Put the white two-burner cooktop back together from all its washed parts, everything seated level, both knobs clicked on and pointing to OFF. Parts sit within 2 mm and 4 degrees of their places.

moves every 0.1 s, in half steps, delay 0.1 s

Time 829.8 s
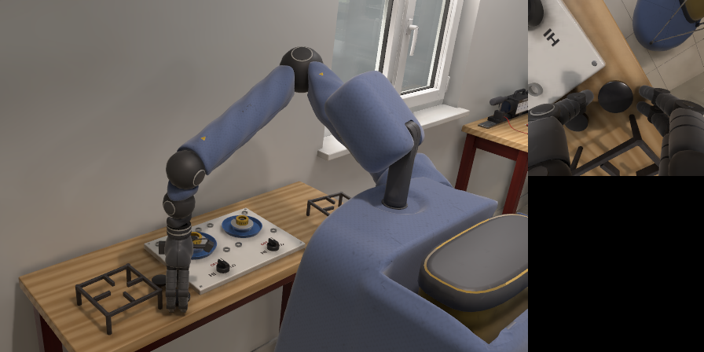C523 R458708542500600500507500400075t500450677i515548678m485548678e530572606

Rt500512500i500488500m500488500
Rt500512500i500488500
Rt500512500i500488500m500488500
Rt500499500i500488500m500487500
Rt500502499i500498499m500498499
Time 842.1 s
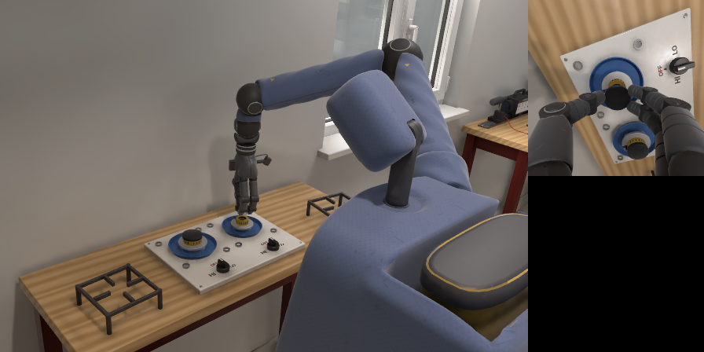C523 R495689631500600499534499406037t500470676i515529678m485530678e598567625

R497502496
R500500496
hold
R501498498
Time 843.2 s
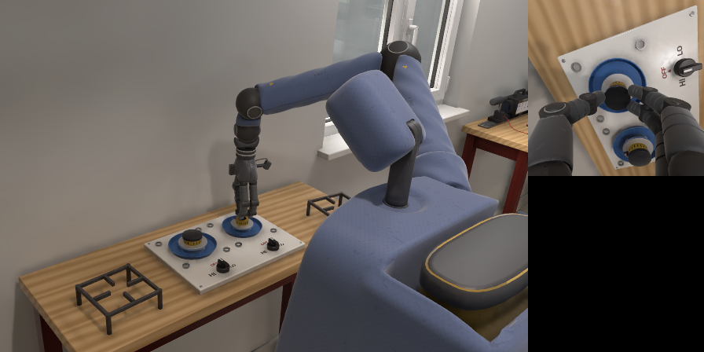C523 R495691631500600500534500406037t500470676i515529678m485530678e598568626

hold
R500496496
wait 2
R502504496
R503514495
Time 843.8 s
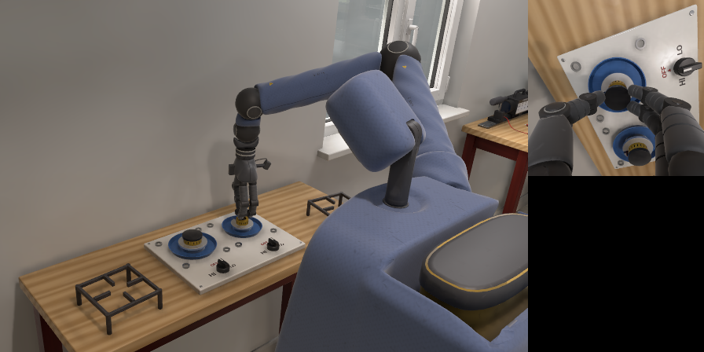C523 R495691630500600500534500406037t500470676i515529678m485530678e598568626

R502516496
R501512498
R499506497
R500502496
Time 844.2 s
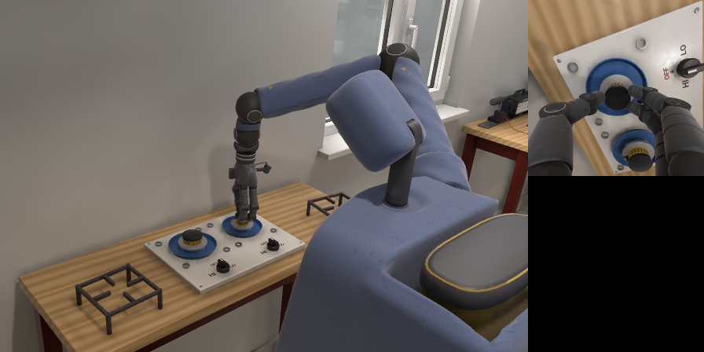C523 R495695630500600500534500406037t500470676i515529678m485530678e597570627

hold
hold
hold
Rt500507498i500495498m500494498
R499498497t500499500i500499500m500499500
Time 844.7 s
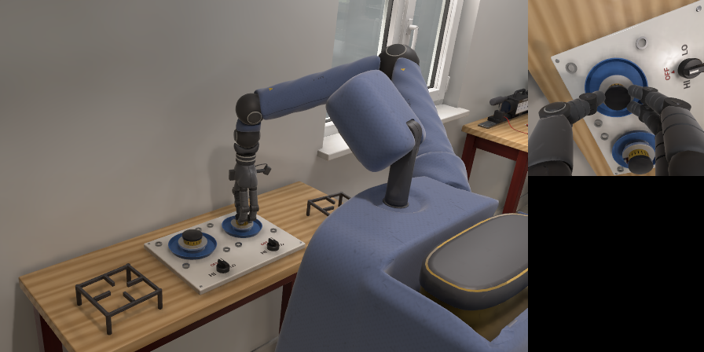C523 R495695630500600500534500406037t500470676i515529678m485530678e597570627

Rt500499500i500501500m500501500
Rt500498500i500503500m500503500
Rt500497500i500504500m500504500
Rt500492500i500509500m500508500
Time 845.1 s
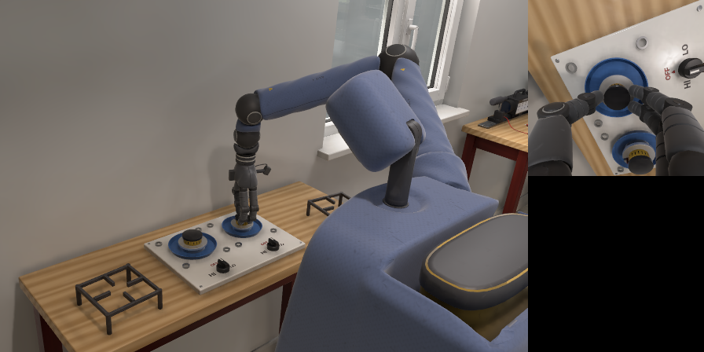C523 R495696630500600500534500406043t500467677i515532678m485533678e597570627

Rt500484500i500516500m500515500
Rt500478500i500521500m500521500
Rt500475500i500525500m500525500
Rt500474500i500526500m500527500
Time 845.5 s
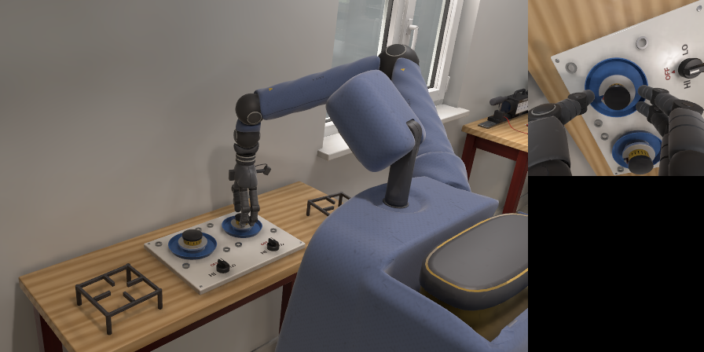C523 R495696630500600500534500406080t500448677i515550678m485551678e597570627

Rt500476500i500527500m500527500
Rt500474500i500521501m500526500
Rt500481499i500519499m500518499
Rt500488499
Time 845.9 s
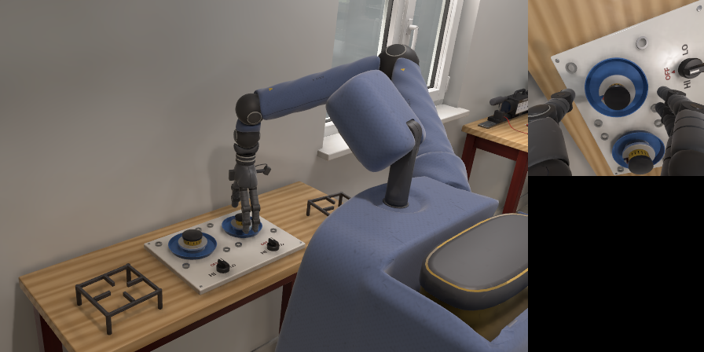C523 R495696630500600500534500406152t500411677i515585679m485589678e597570627

Rt500496499
hold
Rt500501500
hold
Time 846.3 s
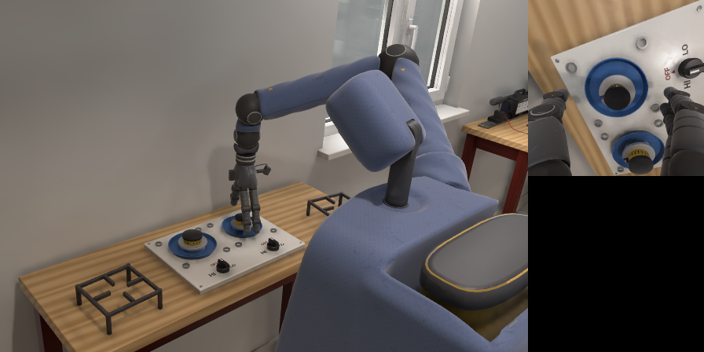C523 R495696630500600500534500406152t500408676i515591678m485591678e597570627

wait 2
R501484498
R503464499
R516446504
R543434514500496500500e552472487
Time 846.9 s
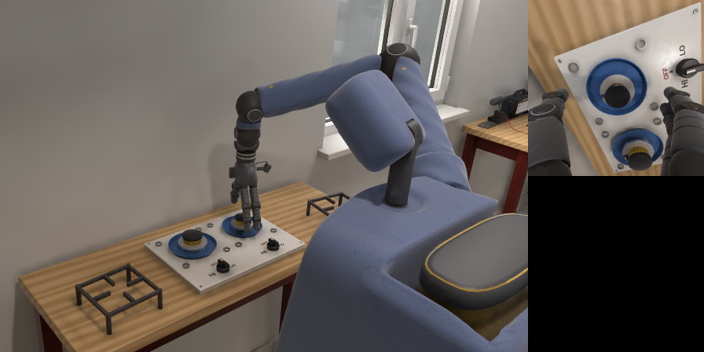C523 R496691631500600500534500406152t500408676i515591678m485591678e600568626

R573436525500492500500e577476487
R596452533500492500500e594490489
R606472539501492498500
R609484542501490498500
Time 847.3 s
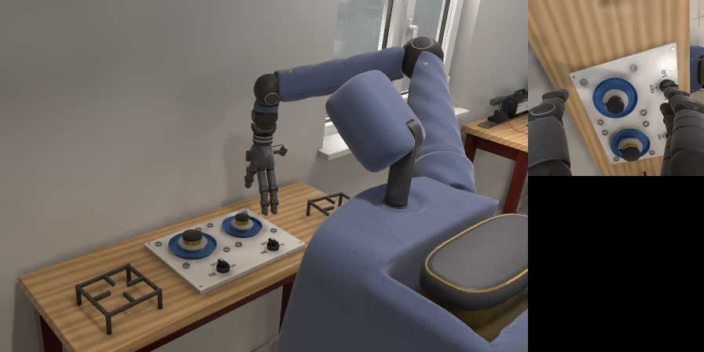C523 R513680637499600500539500408152t500408676i515591678m485591678e621564623

R611492543501488498500e602522491
R615496543501490498500e600524487
R613496542501490498500e596528485
R612498541501490498500e593532484
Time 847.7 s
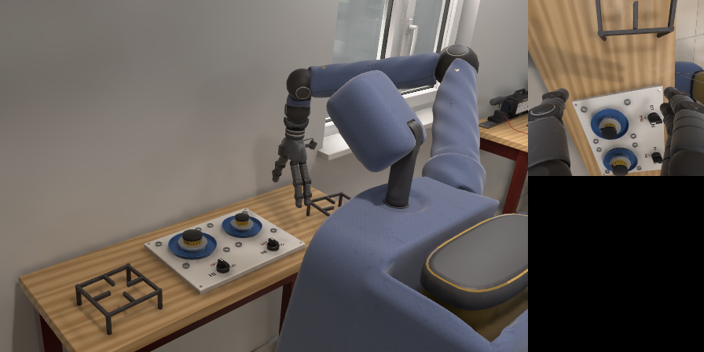C523 R537678646499600500546500411152t500408676i515591678m485591678e644570619

R613500542501490498500
R613502542502490496500
R607508541502492496500e576544481
R600516537502494496500e568546482
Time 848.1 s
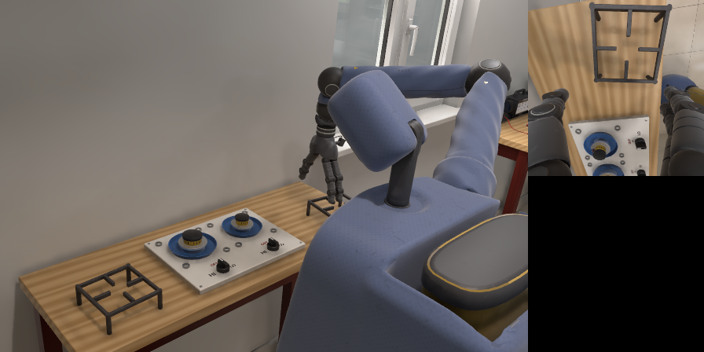C523 R562679656499600500553500415152t500408676i515591678m485591678e664579615

R574524526501496498500e548538487
R542532515501498498500
R515528506
R503516499
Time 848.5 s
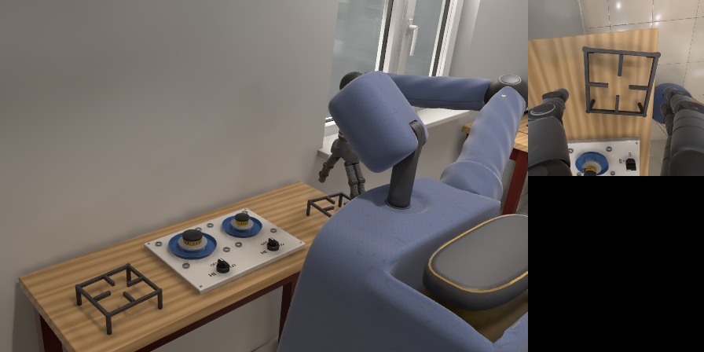C523 R575686661499600499556500417152t500408676i515591678m485591678e671585613

R499506497
hold
R502498496
hold
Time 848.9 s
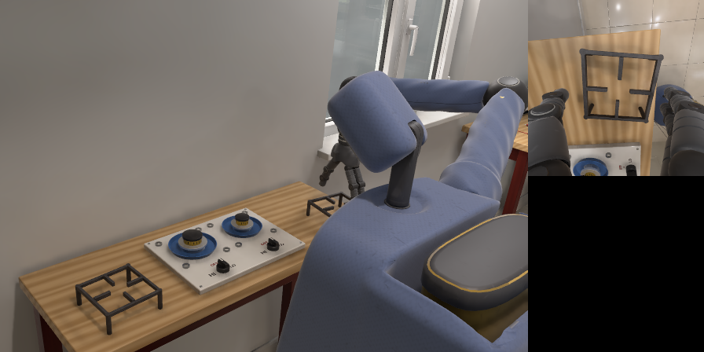C523 R576687661500600500556500417152t500408676i515591678m485591678e671586613

R499498497
hold
hold
R500510491
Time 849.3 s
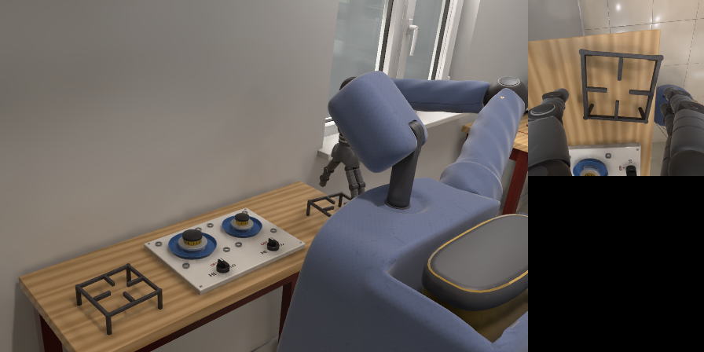C523 R576688661500600500555500417152t500408676i515591678m485591678e671586613

R503524486
R503530490
R500530496
R500530496
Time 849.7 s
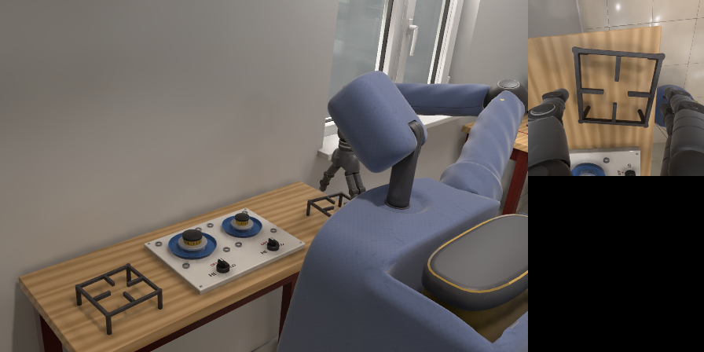C523 R576693660500600500556500417152t500408676i515591678m485591678e672589614

R500528496
R499516497
hold
hold
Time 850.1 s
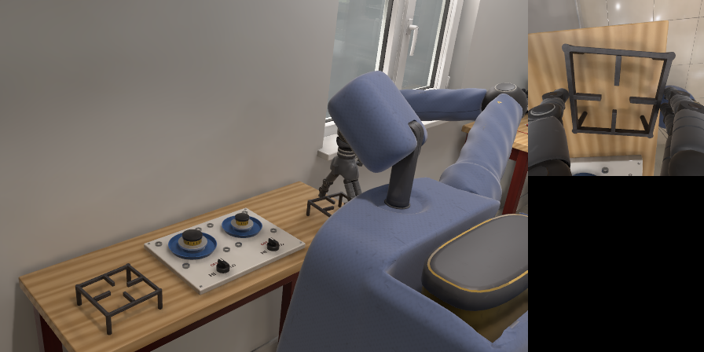C523 R576699660500600500556500417152t500408676i515591678m485591678e672590614

R500496496
Rt500505500i500495500m500495500
Rt500513500i500487500m500487500
Rt500512500i500488500m500488500
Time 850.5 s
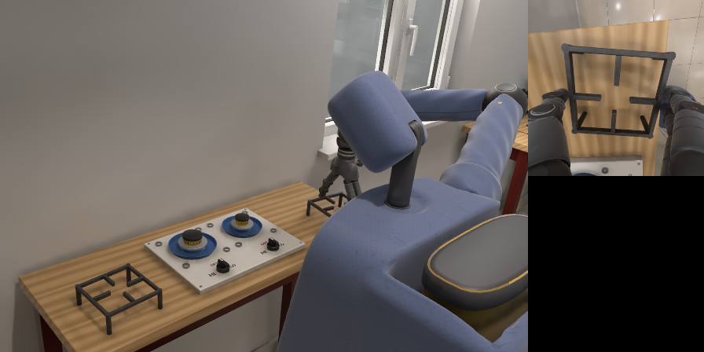C523 R576699660500600500556500417152t500410677i515589678m485589678e672591614

Rt500500501i500500501m500499500
Rt500509504i500494503m500494503
Rt500521506i500484505m500485505
Rt500529506i500478505m500478505
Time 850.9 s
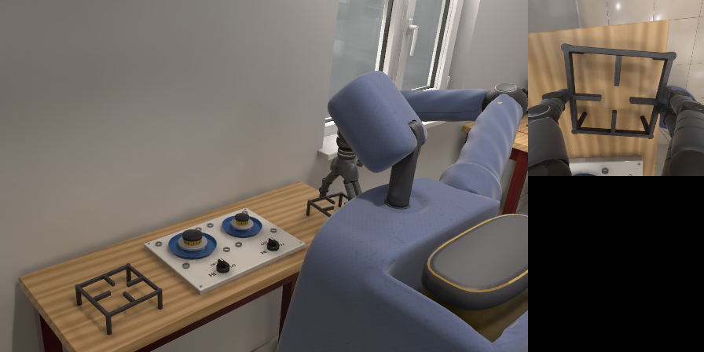C523 R576699660500600500556500417148t500413677i515584678m485584678e672591614

R499496497m500479505
R499494497t500529505i500477504m500478504
R499492497e498492499
R499486497e496490500
R497468496
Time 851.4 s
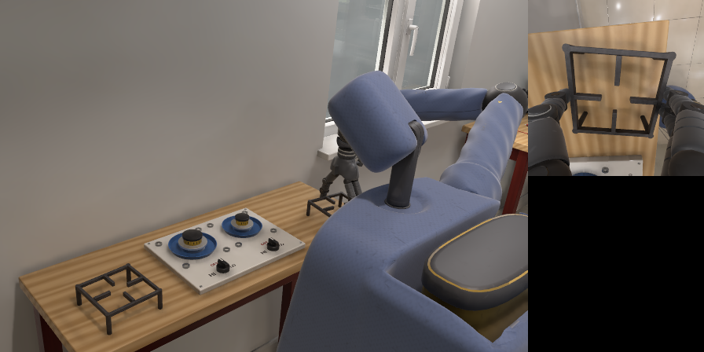C523 R576698660500600500556500417146t500415677i515583678m485583678e672589614

R490448493
R467430485500498500500
R442420473501496498500
R412430465501494498500e432440513
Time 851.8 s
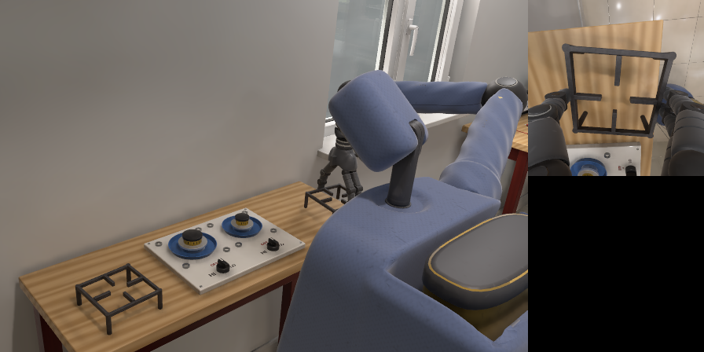C523 R571688658500600500556500417146t500415677i515584678m485583678e670586614

R396454458500494500500e418442518
R390474455498494499500e412452521
R387484453499494502500e405460522
R387492453499492502500e403468521
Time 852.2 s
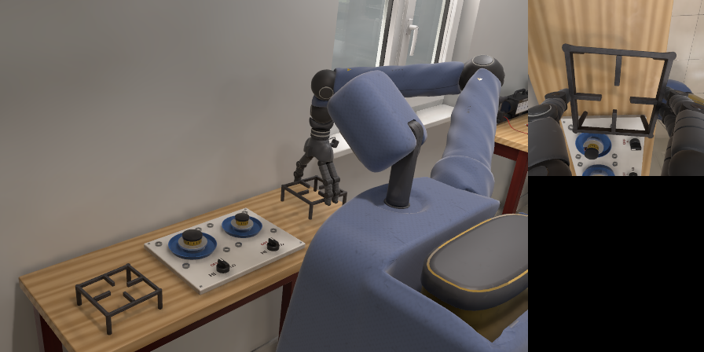C523 R549680650501600500560500420146t500415677i515584678m485583678e653573617

R385492452499492502500e401474520
R387494453499494502500e401478515
R387494453499494502500e399482512
R387498453501494503500e398486509
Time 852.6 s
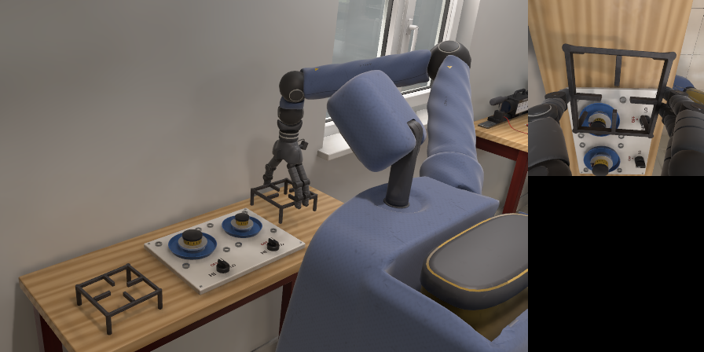C523 R521680639501600500564499423146t500415677i515584678m485583678e624564622

R387500453501494503500e396490508
R396508458499494502500e400500508
R411516464499496502500e413508506
R441526475e443516508
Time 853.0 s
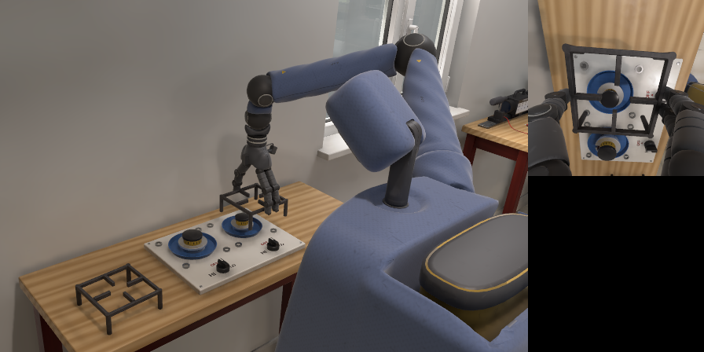C523 R498683631501600500567499426146t500415677i515584678m485583678e601562623

R477528488501498503500e475520509
R496520495
R501508498
R499500497
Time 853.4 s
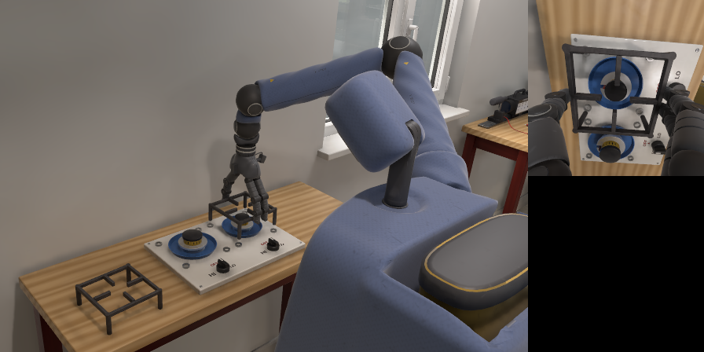C523 R495689630500600500568500426146t500415677i515584678m485583678e598565624

R499498497
hold
hold
hold
hold
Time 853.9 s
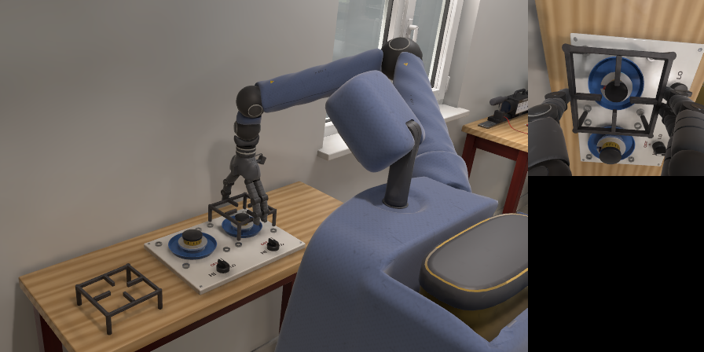C523 R495689630500600500568500426146t500415677i515584678m485583678e598565624

R499504497500502500500
R501512498t500528505m500477505
R501514498
R502510496
R500502496
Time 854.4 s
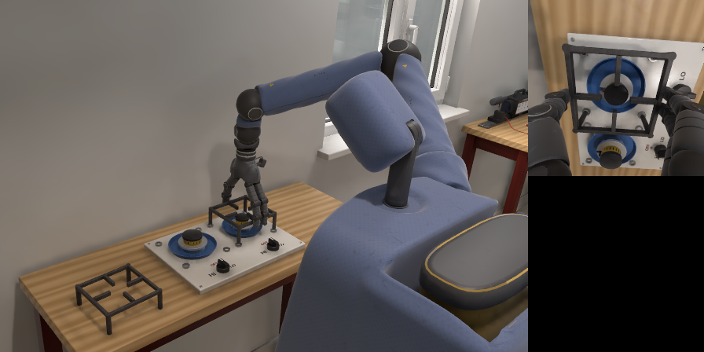C523 R495692630500600500567500426146t500415677i515583678m485583678e598567625

R499496497
R499494497
hold
hold
R499498497t500514503i500489503m500488503
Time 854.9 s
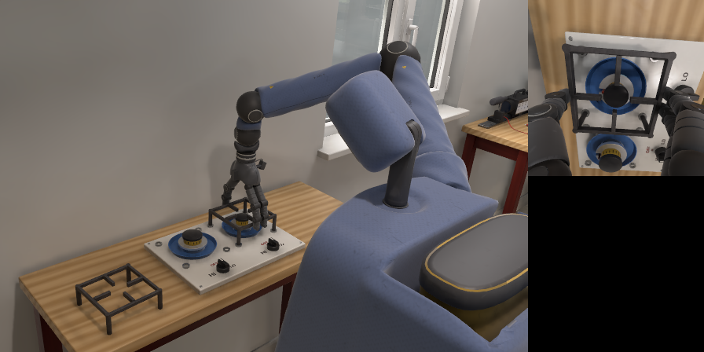C523 R495694630500600500567500426146t500415677i515583678m485583678e598568626

Rt500499500i500500501m500500501
Rt500499500i500502500m500502500
Rt500498500i500502500m500502500
Rt500497501i500503500m500503500
R499494497t500496500i500504500m500504500
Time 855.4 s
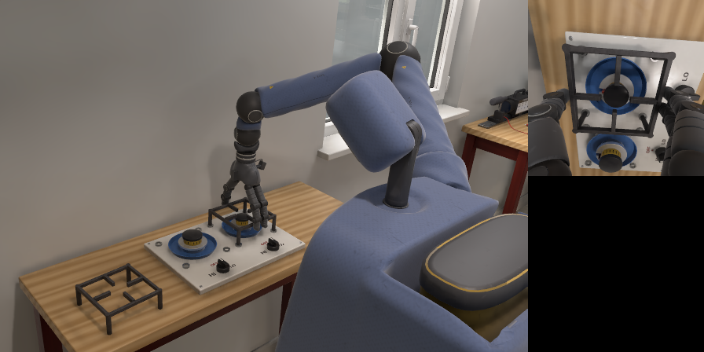C523 R495694630500600500567500426152t500411676i515586678m485586678e597568626

R498474495
R493452487m500502500e499476488
R475438462
R454436433
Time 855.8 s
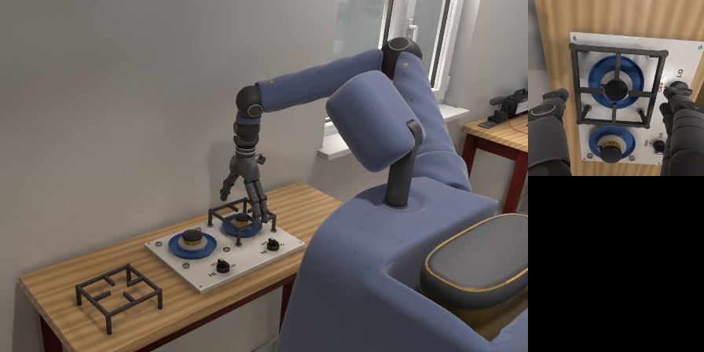C523 R493685626499600500567500426152t500408676i515590678m485591678e596563623

R439454411501498498500
R429472399e424478480
R426486393498498499500e416482478
R426492393e416492480
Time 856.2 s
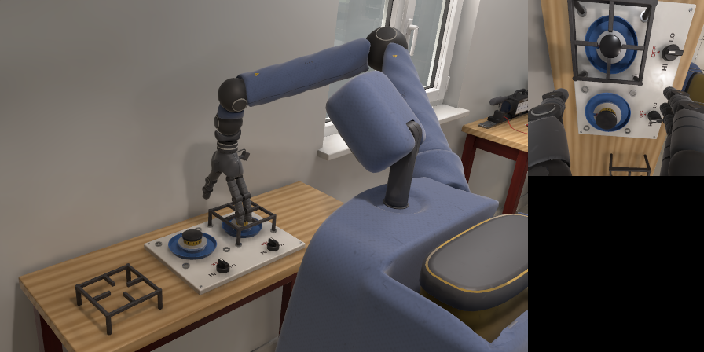C523 R480679609500600501568500426152t500408676i515590678m485591678e585558620

R426496393499498502500e414498479
R426498393499496502500e411500475
R425498390e407500471
R426498393e409504467
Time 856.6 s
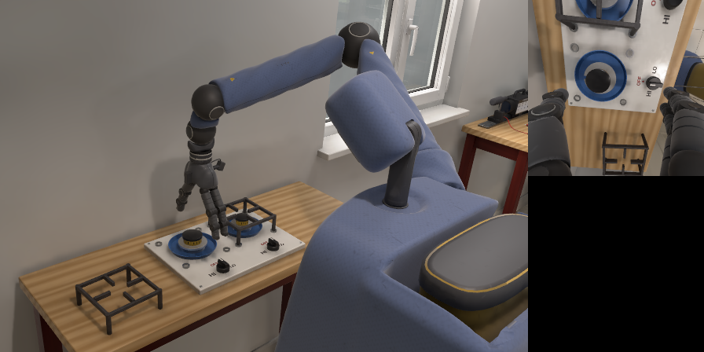C523 R462679583500600500569500428152t500408676i515590678m485591678e560555612

R426498393499498502500e409504463
R427498391499496502500e407506457
R426496393e409506454
R426498393e407508448
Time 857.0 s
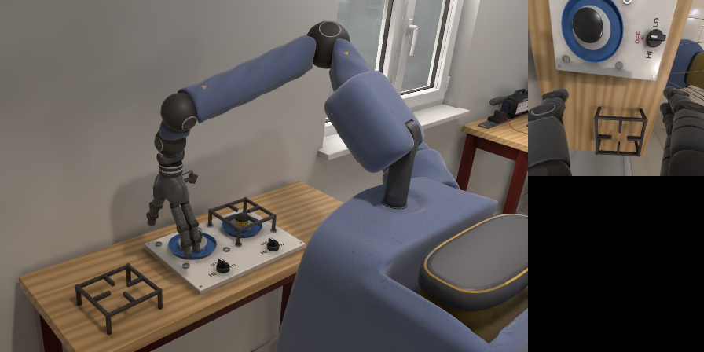C523 R445678561500600500570500429152t500408676i515590678m485591678e540555602

R427500391500498500500e408510444
R428504393e409514440
R430512402499498502500e416520444
R439520411e425524449
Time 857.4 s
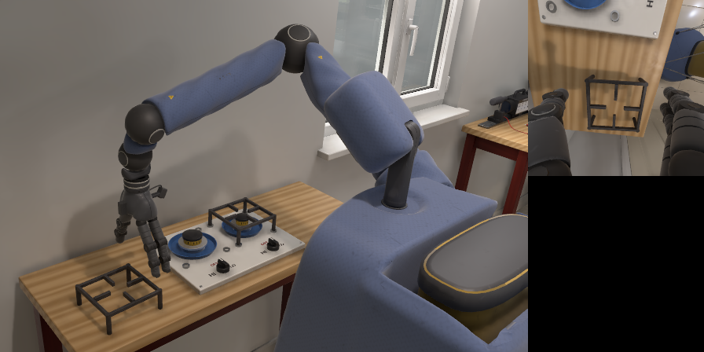C523 R429680539501600501571500430152t500408676i515590678m485591678e519557588

R460530440499498502500e446528469
R482536470e469530490
R496526491
R501512498
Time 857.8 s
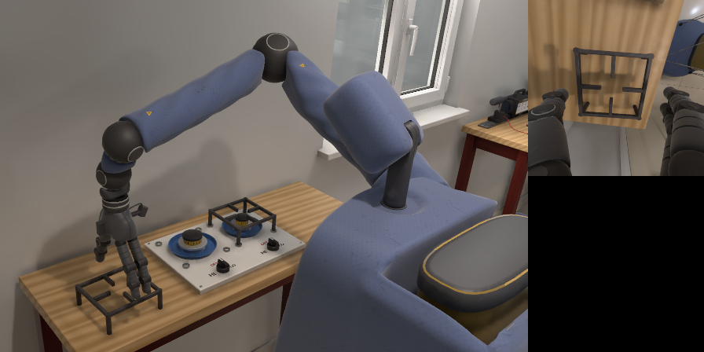C523 R423687530500600500572500430152t500408676i515590678m485591678e511562583

R501502498
R499500497
R499500497
hold
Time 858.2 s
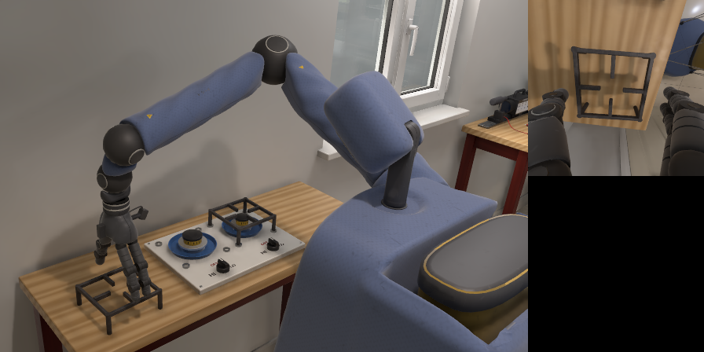C523 R423688530500600500572500430152t500408676i515590678m485591678e511562584

hold
hold
hold
R495510504
R490524510
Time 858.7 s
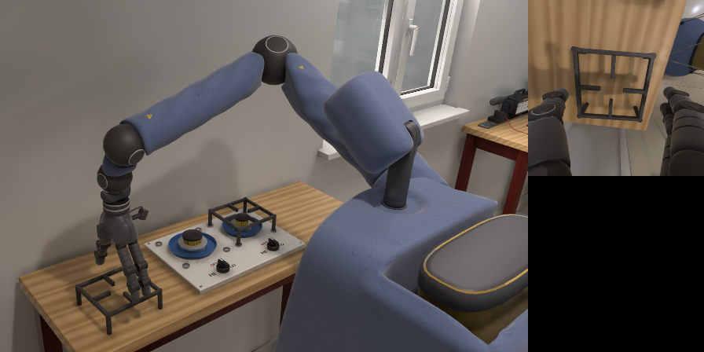C523 R423688531500600500572500430152t500408676i515590678m485591678e511563584

R492530507
R497530501
R502530496
R502530496
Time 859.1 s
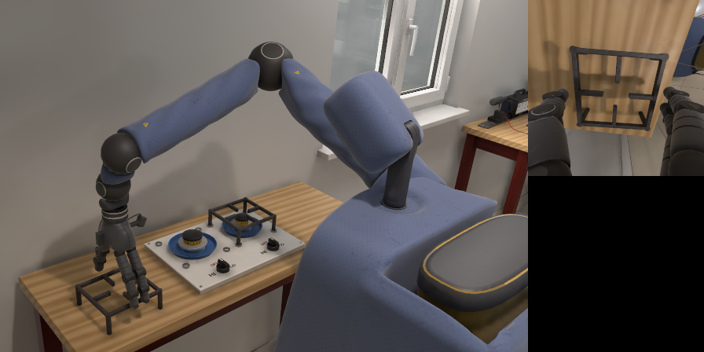C523 R422696532500600500572500430152t500408676i515590678m485591678e508568585

R502518496
hold
R499498497
hold
Rt500505500i500496500m500496500
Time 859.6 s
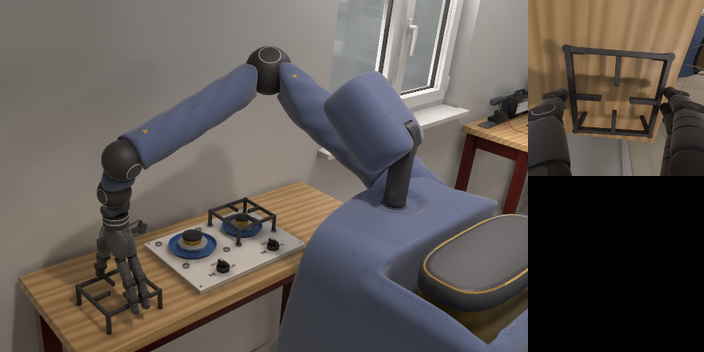C523 R422698532500600500572500430152t500408676i515590678m485591678e508569586

Rt500513500i500488500m500488500
Rt500512500i500489500m500489500
Rt500503501i500501500m500500499
Rt500509504i500494503m500495503
Rt500520506i500485505m500486505
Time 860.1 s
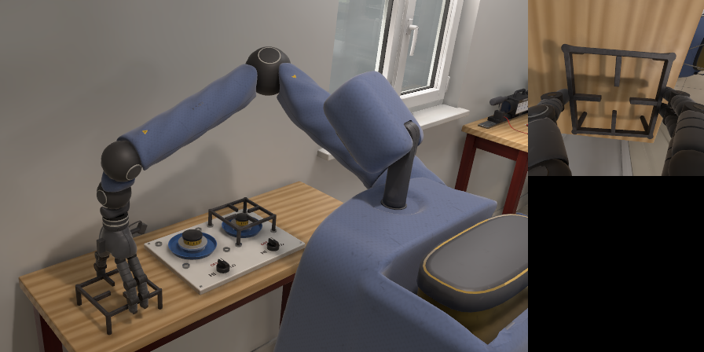C523 R422698532500600500572500430150t500414676i515586677m485585677e508570586

Rt500527506i500477506m500478506
Rt500527506i500478505
R501496498t500528505i500477504m500478504
R501492498
R501486498m500479504
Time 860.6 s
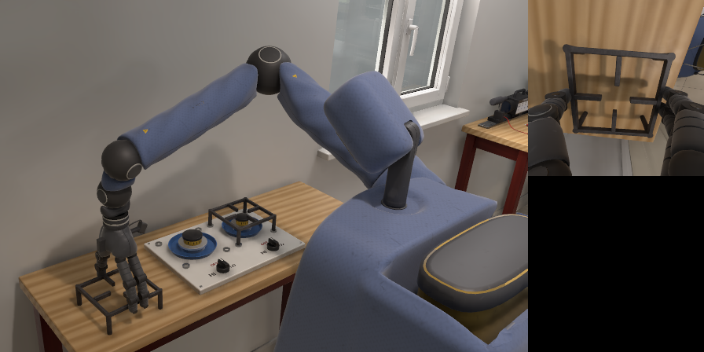C523 R422698532500600500572500430146t500415677i515584679m485583679e508569586

R500468500e508482498
R506448506e517468498
R519428528e538460514
R533424556500502500500e559460529
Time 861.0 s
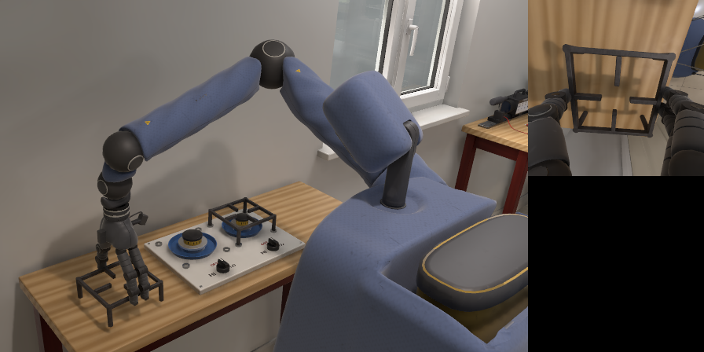C523 R423691534500600500572500430146t500415677i515583678m485583679e510565585

R549438583e574468544
R558458599500502500500e582478555
R562476605500504500500e583488558
R562486605e580494554
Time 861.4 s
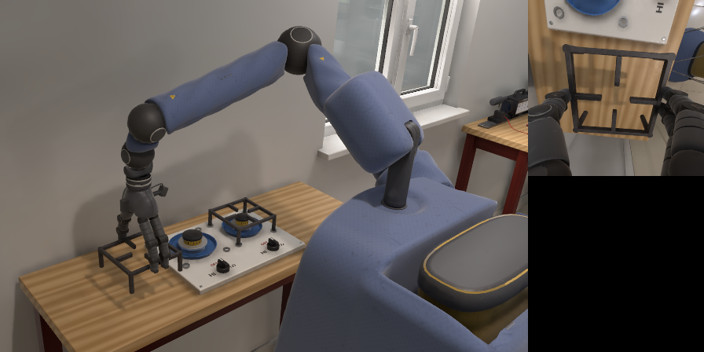C523 R435680555499600500570500429146t500415677i515583678m485583679e531557598

R562492605501504498500e579500551
R561494603501504498500e575502547
R562498605501504498500e577504543
R562500605e576506540
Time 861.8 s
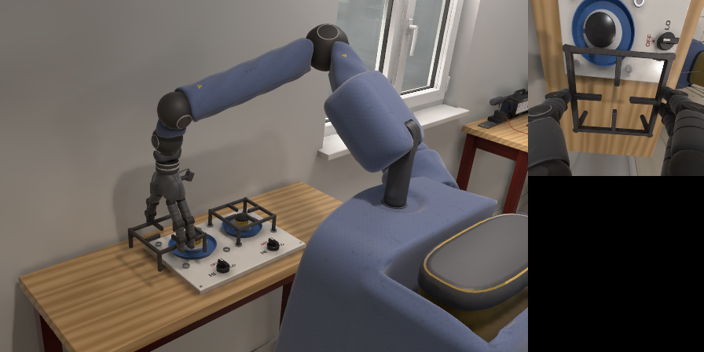C523 R449680579500600499569500427146t500415677i515583678m485583679e549557608

R556508595e565512535
R549516583503502499500e554516531
R533526554e530522525
R515530524e508522515
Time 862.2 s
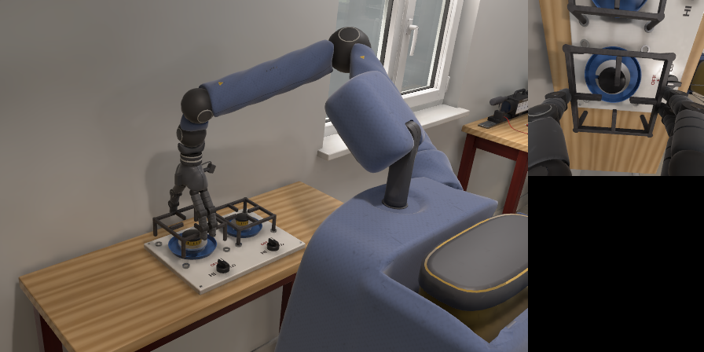C523 R459684596500600500568500426146t500415677i515583678m485583679e560559614

R503522504e495518509
R499508497e495510504
R499498497e496506503
R500498496e499506502
